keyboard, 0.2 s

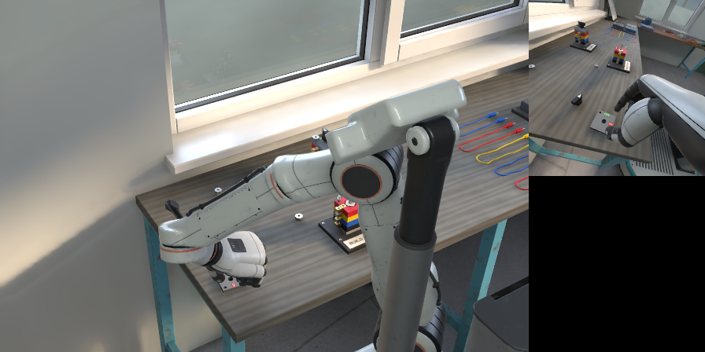R -68 1075 1107, -12 94 32, 92 -2 39, 25, tips 21 35 177, 21 99 178, 9 62 106, -14 57 94, -30 55 84. Base. Camera 1128, 0 59 81, 100 0 0

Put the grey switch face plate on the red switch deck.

> a1 f4 w5
